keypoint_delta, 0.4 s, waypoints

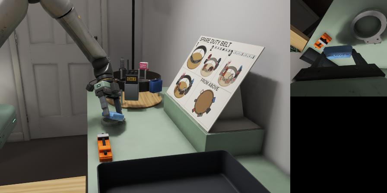R -114 359 862, 28 79 -55, 45 40 80, 80. Camera 434, 1 32 95, 100 -2 0

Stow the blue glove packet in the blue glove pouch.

R511500507570480511472507497
